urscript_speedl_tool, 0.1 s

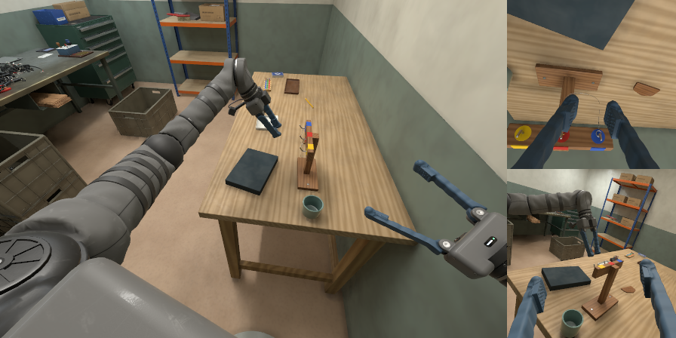R 285 319 261, -52 7 85, 75 -44 49, 124. L 86 442 662, 56 83 2, 11 -10 99, 36. Camera 1430, 0 70 71, 100 0 0

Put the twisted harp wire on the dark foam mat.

speedl(in_tool([0.000, 0.000, 0.000, 0.00, 0.00, 0.00]), a=5) # right
rq_move(0) # right
speedl(in_tool([-0.071, 0.040, 0.130, -0.06, 0.37, 0.01]), a=5) # left
rq_move(180) # left
